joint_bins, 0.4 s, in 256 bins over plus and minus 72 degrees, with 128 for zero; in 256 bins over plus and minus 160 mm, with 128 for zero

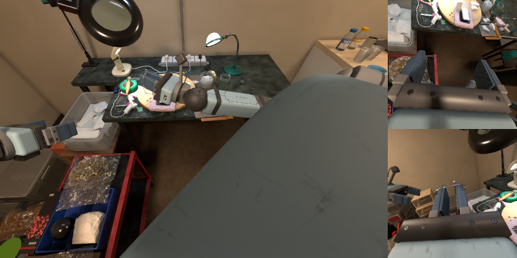R joints 5 53 -24 134 -42 -23 -85, 513 -259 1131, 87 42 25, 45 -88 -12, 17. L joints 45 27 -49 115 -125 61 12, 567 15 1087, 40 -75 -53, -83 -54 14, 94. Torso joints 343. Camera 118 -55 1406, 42 -45 -79, -74 -68 0

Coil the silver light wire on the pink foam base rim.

131 128 126 127 134 126 131 46 128 128 128 128 128 128 128 255 128
